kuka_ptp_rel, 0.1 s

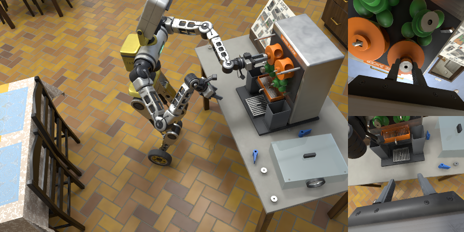R joints 46 42 -14 118 66 -100 9, 480 -214 337, 53 36 -76, 56 -83 0, 60. L joints 94 -5 -107 56 13 -88 -67, 691 47 385, 88 48 0, -47 86 -21, 31. Torso joints 407. Base. Camera 668 -1230 1538, -25 55 -80, 96 26 -12

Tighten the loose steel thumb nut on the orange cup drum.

L: PTP_REL {A1 1.18, A2 -0.43, A3 -2.00, A4 -0.05, A5 2.53, A6 0.37, A7 -11.49}
L: GRIP(0.4)
